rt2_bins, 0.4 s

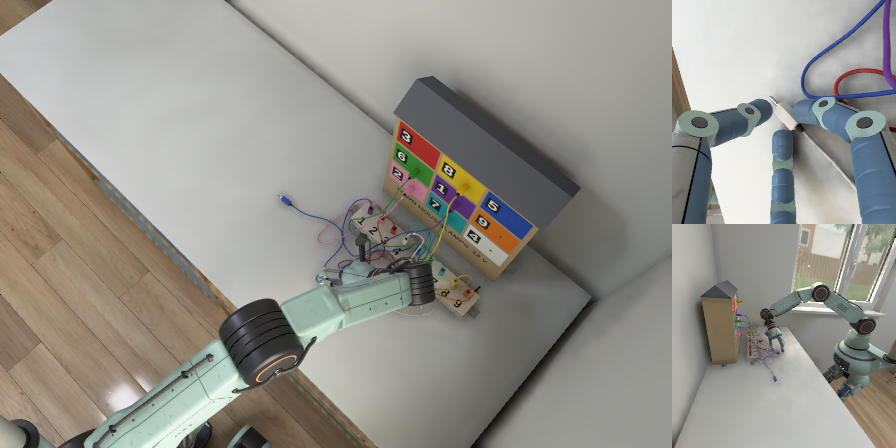R 499 -86 18, -20 66 -73, 21 -70 -69, 20, tips 0 -19 147, 16 8 146, -16 8 146. Base. Camera 191 -310 1284, 32 21 -92, 58 -81 1

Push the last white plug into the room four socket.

0 128 129 127 128 128 128 228 128 133 128 125 127 128 131 127 128 128 128 128
